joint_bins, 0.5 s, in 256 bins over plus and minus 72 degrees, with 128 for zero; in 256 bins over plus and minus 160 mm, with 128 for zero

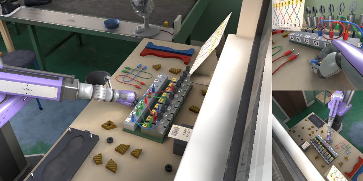R joints -30 72 38 49 -22 -2, 574 415 10, -5 71 -71, 99 15 7, 0, tips 20 37 120, 16 63 122, 6 35 85, -9 31 77, -17 32 68. Torso joints 590. Base. Camera 1101 -645 962, -34 71 -61, 92 40 -4

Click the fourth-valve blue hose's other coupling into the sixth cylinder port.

128 128 128 128 128 128 0 128 132 128 129 124 127 129 126 123 128 127 124 129 127 122 128 128 128 128
